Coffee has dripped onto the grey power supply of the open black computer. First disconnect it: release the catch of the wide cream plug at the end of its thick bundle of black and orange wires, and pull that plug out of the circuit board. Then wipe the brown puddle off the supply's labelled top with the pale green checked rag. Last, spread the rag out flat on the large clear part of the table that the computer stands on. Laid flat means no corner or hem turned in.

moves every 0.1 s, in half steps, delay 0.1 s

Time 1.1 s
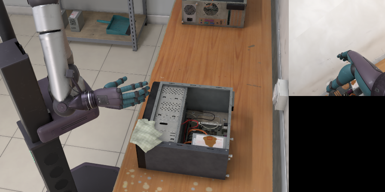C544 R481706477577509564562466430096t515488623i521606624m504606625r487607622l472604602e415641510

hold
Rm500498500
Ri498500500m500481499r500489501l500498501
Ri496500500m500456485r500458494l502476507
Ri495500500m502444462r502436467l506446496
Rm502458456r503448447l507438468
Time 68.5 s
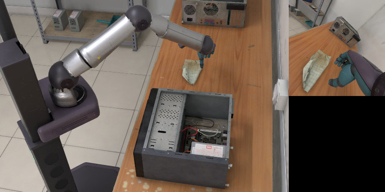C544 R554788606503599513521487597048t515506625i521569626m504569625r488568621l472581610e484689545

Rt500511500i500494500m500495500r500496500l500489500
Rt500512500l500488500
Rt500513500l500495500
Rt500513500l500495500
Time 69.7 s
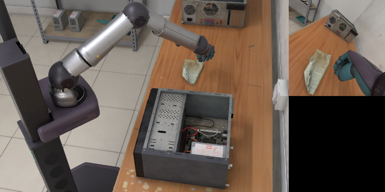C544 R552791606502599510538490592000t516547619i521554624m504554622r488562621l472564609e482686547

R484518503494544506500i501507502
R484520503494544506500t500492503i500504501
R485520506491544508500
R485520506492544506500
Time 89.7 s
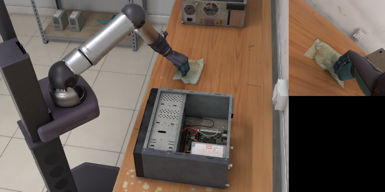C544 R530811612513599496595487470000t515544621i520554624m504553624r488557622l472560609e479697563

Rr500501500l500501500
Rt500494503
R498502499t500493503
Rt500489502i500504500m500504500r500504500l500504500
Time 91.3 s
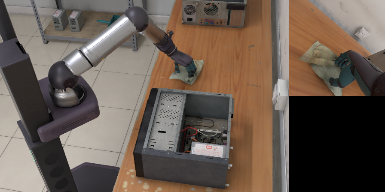C544 R535811611506600498595493470053t515508623i521576625m504576625r487576622l472578610e481698559

R508502494501500503500t500495500
R508502494t500494500i500507500m500507500r500507500l501504500
R509502492t500496500l500504500
R508502494499500502500t500495500i500506500m500506500r500507500l500505500
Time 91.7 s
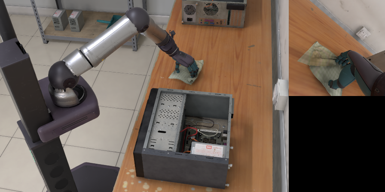C544 R536811610505600499595495470066t515502623i521583625m504583625r487583622l473584610e482699558

R508502494t500497500
R508502494t500496500i500507500m500507500r500507500l500505499
R508502494l500505498
R509500492500500500500t500496500i500507500m500507500r500507500l500507497
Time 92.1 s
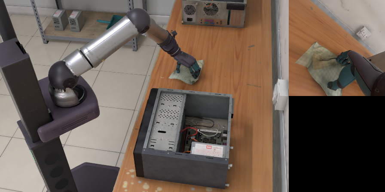C544 R538811610503600499595496470078t515497623i521590626m504590625r487590622l473590609e483699557

R511500493
R511500493502500501500t499495500i500507500m500507500r500507500l499507497
R510500495l499507497
R510500495t500496500i500506500m501507500r500506499l499507497
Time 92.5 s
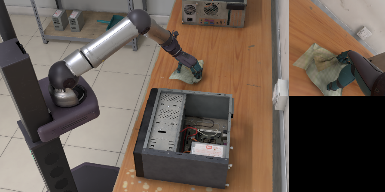C544 R539811609503600499595497470090t515491624i521597626m504597625r487598622l473594607e484700557

R508502494t500497499i500504500m501506500l499506497
R508502494t500495498i500505499m500509500r500506500l500506497
R508502494i500504499m500509500r500505500
R510504495499500502500t501495498i500505498m500511498r500506499l500506496
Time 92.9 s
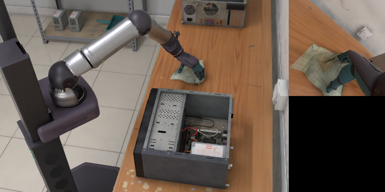C544 R541812609503600499595497470096t515487623i521603625m504602625r487603621l472600605e484700556

R510504495t500498499i500505497m500509497r500504498
R510504495t501500500m500507497r500504498l500504497
R508504494t500496497i501510495m500509496r500505497l500505497
R508506494t500499498i501509495m500504498r500503499l499505497
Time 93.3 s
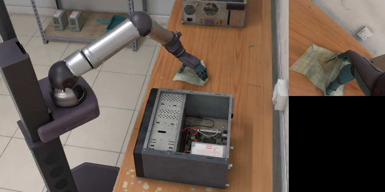C544 R543812608502600499595497470096t515483621i521605624m504614622r487610620l473604602e485701556

R508506494t500491494i501513491m500502497r500506496l499509493
R510506495t500495497i501511493m500495501r500501500l499504497
R510506495t499486492i501516486m500503496r500507495l499508493
R510506495t500485489i500508493m500507494r500509494l499507494
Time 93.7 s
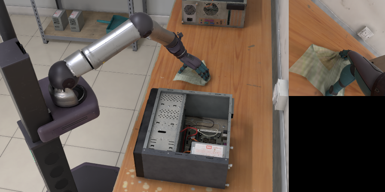C544 R545813607502600499595497470096t515476616i522618617m504616620r487615617l472610599e485703555

R508508494t500492494i499503497m500509492
R508506494t500499498i499502499m500511491r500508493l498509492
R508506494502500501500m500506496
R510506495t500498497i500505496m500506496r500507494l498509490
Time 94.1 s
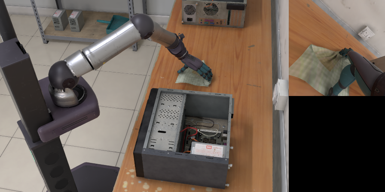C544 R546815607502600499595498470096t515466610i521625611m504627611r487625609l471617592e486704555

R510506495m500502498
R510506495t501498496l499504495
Rt501500499l499503496
hold
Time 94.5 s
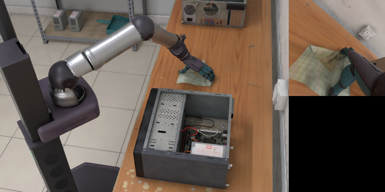C544 R548816606502600499595498470096t515463606i521629608m504630608r487631605l470623586e487706555

hold
hold
hold
hold
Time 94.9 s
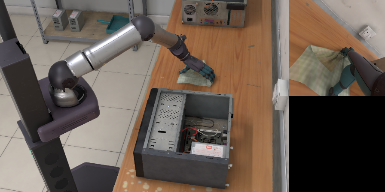C544 R548816606502600499595498470096t515463606i521629607m504630608r487631605l470623585e487706554

Rt499500500
hold
hold
hold
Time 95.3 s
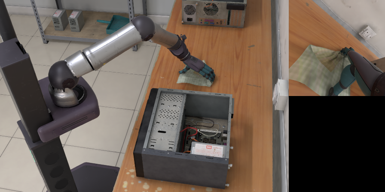C544 R548816606502600499595498470096t515463606i521629607m504630608r487631605l470624585e487706554

R496478499500492500500t500503503i500497502m500498502r500497502l501498503
R492460499501484498500t500510509i500488510m500488510r501488510l502489511
R489454501501474496500t500512510l502489511
R484464503500466494500t500510508i500488509m500488509r500488509l501490509
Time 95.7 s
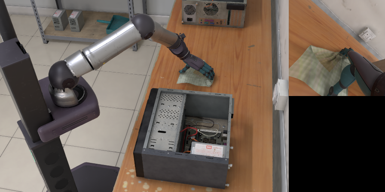C544 R548812606502600500597498475096t515469611i521623613m504624614r487624610l471617592e487703553

R484478503500460494500t500508505i500487509m500488508r500487508l500489508
R482484502500458494500i500487507m500488507r500487507l500490507
R482486502502458494500t500504502i500487506m500488505r500488505l500490506
R480486502502458494500t500504502i500487503m500488502r500488502l501492505
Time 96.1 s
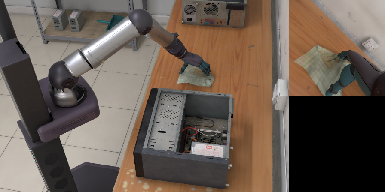C544 R545808607506600500600494497096t515479618i521608623m504609624r488609620l472605602e485696550

R480486502502458494500t500507504m500489501r500488501l501494503
R483486500500456494500t500508504i500487500m500487500r500488500e501478473
R483488500500458494500t500512504i500488500m500487500r500488500l500498501
R482488502499460496500t500513502i500488500m500488500r500488500l500494503
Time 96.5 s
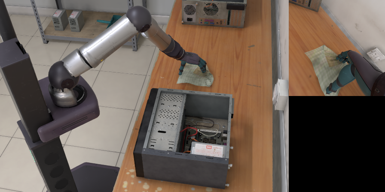C544 R542806608509600502597490523092t515486622i521592625m504594625r488594622l473597606e484691547

R487492502501472498500t500510501i500487500m500488500r500488500l500494503
Rt500513500i500488500m500488500r500488500l500492503
Rt500513500i500488500m500488500r500488500l500490501
Rt500513500i500488500m500488500r500488500l500488500
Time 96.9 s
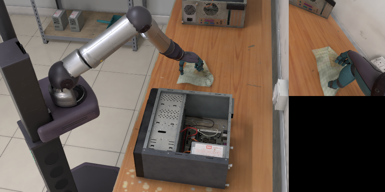C544 R540805608510599504592489537061t515502624i521577625m504579625r488578622l473589609e485689543

Rt500512500i500488500m500488500r500488500
Rt500512500i500488500m500488500r500488500l500490500
R499498497t500512500i500489500m500488500r500488500l500487500
Rt500511500i500494500m500495500r500495500l500487500
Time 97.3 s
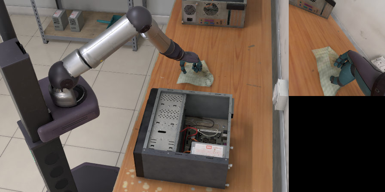C544 R540805609510599504592489537034t515515624i521564626m504566625r488565622l473578609e485689543

Rt500511500i500496500m500495500r500496500l500489500
Rt500511500l500495500
Rt500512500l500495500
Rt501510497i500494498m500496499l500496500
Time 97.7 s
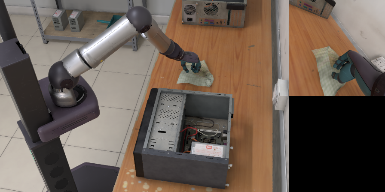C544 R540805608510599504592489537012t515530624i521557626m504558625r488558622l472563609e485689543

Rt500499500i500500499m500499500l500499500
Rt501507498i500497499m500498499l500499500
R499504497t502518494i499493497m500496498
R499518497t504530487i499486494m500493497
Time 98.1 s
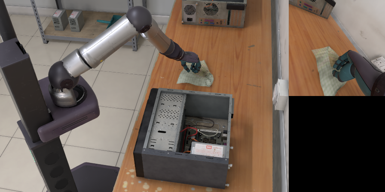C544 R540805608510599504592489537002t515538623i521554624m504555625r488558622l472560609e485689543

R499532497t499495502i500503501m500502501
R499536497t500492503i500504501m500505502
R500530500
R500518500
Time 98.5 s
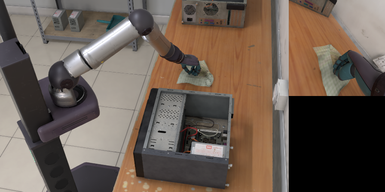C544 R540810608510599504592489537000t515541623i521555625m504555625r488558622l472560609e486692543

R498508499
Rt500499501
Rt500498501
hold
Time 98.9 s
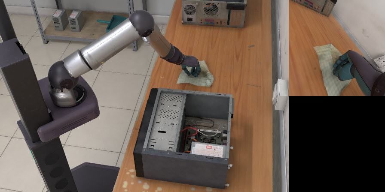C544 R540811608510599504592489537004t515538624i521557625m504557625r488558622l472560609e487694544

Rt500493501i500503500m500503500r500503500l500503500
R503504499t500492501
R506504500t500488501i500506500m500506500r500506500l500506500
R506504500499500502500t500488501
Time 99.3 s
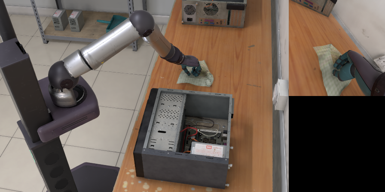C544 R541811609510599504592489537008t515536624i521559625m504560625r488560622l472562609e487694544

R508504503499500504500t500485501i500507500m500507500r500507500l500507500
R508504503498500506500t500485501
R508504503496498505500t500482500i500507500m500507500r500507500l500507500
R506504502t500483500
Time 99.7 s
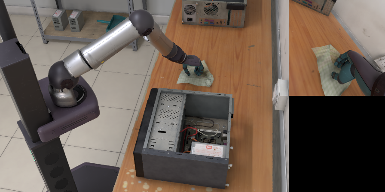C544 R543811609508600504592491537024t515527624i521567625m504567625r488567622l472569609e487694545

R506502502499500504500t500482500i500507500m500507500r500507500l500507500
R506502502499500504500t500486500
R508502503t500486500i500507500m500507500r500506500l500506500
R508502503r500504500
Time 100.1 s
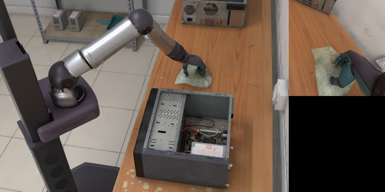C544 R544811610506600502593494537045t515513623i521573625m504573625r488574622l472576609e486694547

R508502503499500502500t500490500i500507500m500506500r500506500l501506500
R508502503t500494500m500504500
R508502503t500493500i500507500m500506500r500507500l501504500
R508502503t500496500i500504500m500505500l500503500
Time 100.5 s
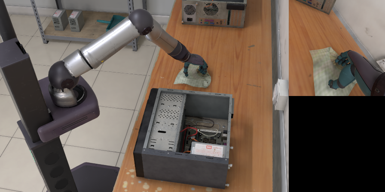C544 R546811610504600502593495538062t515503623i521580625m504580625r488580622l473583609e486695548

R508502503499500502500t500495500i500506500m500507500r500507500l500505500
R508502503t500497500
R508502503t500496500i500507500m500507500r500507500l500505499
R508500503l500505498
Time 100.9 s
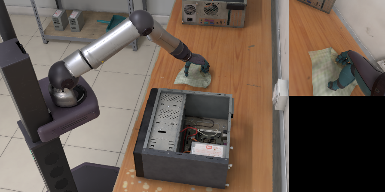C544 R547811611503600501593497538075t515497623i521587625m504587625r488588622l473589609e486696548

R509500503t501496500i500507500m500509500r500507500l500507497
R509500503500500500500m500508500
R509500503t501495500i500507500m500510500r500507500l500506498
R509500503t500497500m500508499l500504498
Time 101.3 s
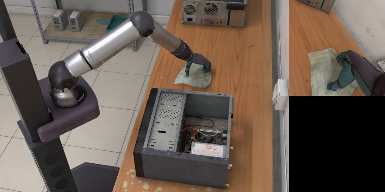C544 R549812612503600501593497537087t515493623i521595625m504596625r488596622l473596606e487697548

R508500503t500495499i500507500m500510499r500506499l500505498
R508500503t500498499i500504500m500506500
R508502501500500500500t500496499i500505499r500507500l499505498
R509502503t500498499i500503499r500505500
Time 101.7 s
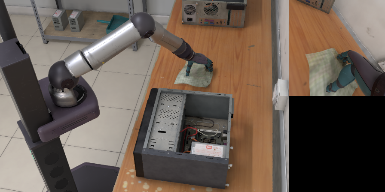C544 R550812613503600501593497537096t515488622i521602625m504606625r487602621l472601604e487698548

R509502503t500495499i500506498m500504499r500507499l500506496
R509504503l500506496
R508506501t500493497i500507496m500508496r500507497l500508494
R508506501t500494496i500505497m500507496
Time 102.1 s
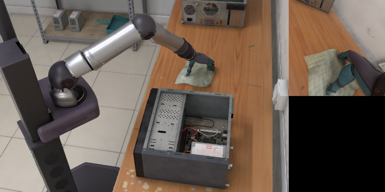C544 R552812613503600501593497537096t515483621i521608623m504609624r487610621l473605602e488700548

R508506501t500493495i500509495m500509494r500506496l499506496
R508506503t500493495i500507495m500508495r500504497l500504497
R508506503t500497497i500508495m500506496l499505496
R508506503t500495495i500507493m500504497r500505496l500505495
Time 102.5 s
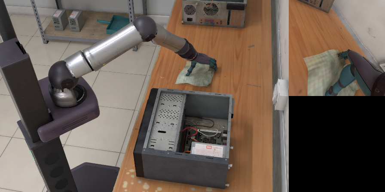C544 R554813614503600501593497538096t515474616i521615620m504619618r487616617l472611598e489702548

R508504501t500492494i500510491m500504497r500508494l499508493
R510506501t500493494i500506494l499507494
R510504501499500502500t500495495i500506495m500505495r500507494l498507493
R509506503t500499499i500503498m500504497
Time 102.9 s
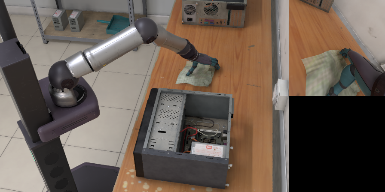C544 R555814614503600501593497538096t515467609i521623611m504623614r487624611l471619590e489704548

R510506501t500497497i500506496m500507494r500506494l499504495
R508506503t500498498m500505496r500505496l499504495
R508504503m500503497
Rl499503496
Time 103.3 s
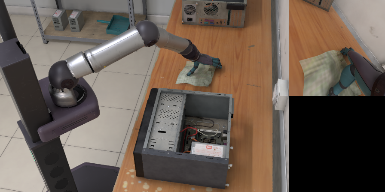C544 R557816615502600500593498538096t515464606i521629608m504630608r487630605l470622587e491707547

hold
hold
R499472496500502500500
R499448491501506498500t500504504i500493505m500494505r500494505l502494507
